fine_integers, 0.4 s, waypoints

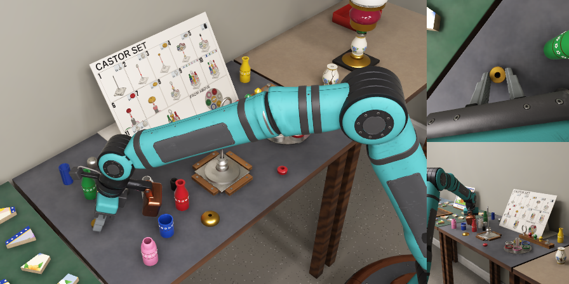R 530 744 16, 13 35 -93, 94 -34 0, 29. Camera -358 830 1009, 68 -31 -66, -43 -90 -2
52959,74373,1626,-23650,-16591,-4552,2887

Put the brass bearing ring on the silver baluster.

52972,74348,3289,-23653,-16592,-4541,1887
